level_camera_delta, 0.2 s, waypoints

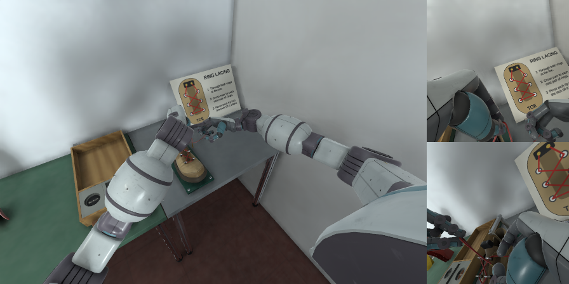R -51 571 593, -71 31 -64, -66 4 75, 5, tips 24 40 133, 27 77 135, 9 54 93. L -114 484 569, 13 88 46, 45 37 -81, 0, tips 21 -48 154, 25 -65 155, 9 -55 84. Base. Head -23 45. Camera 1536, 0 71 70, 100 0 0

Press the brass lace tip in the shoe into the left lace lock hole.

R500500500500500500501t500500500m500500500 L500500500t501493497i501508498m500500499 B500500500 E501500
